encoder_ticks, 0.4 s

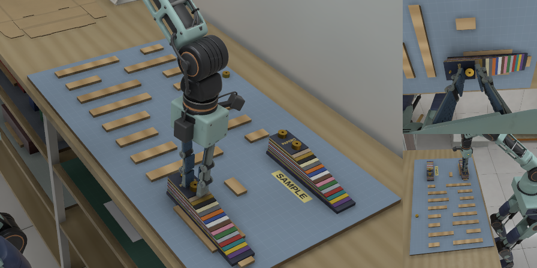R joints 11 50 -47 99 46 51 89, 395 -360 85, 0 -1 -100, 22 -98 0, 28. Torso joints 397. Base. Camera -142 -1113 894, 47 65 -60, 83 -55 5
2176,2619,1517,3177,2566,2630,3066,28,397,0,0,2048

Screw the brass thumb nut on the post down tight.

2250,2570,1633,3177,2448,2581,2528,28,397,0,0,2048
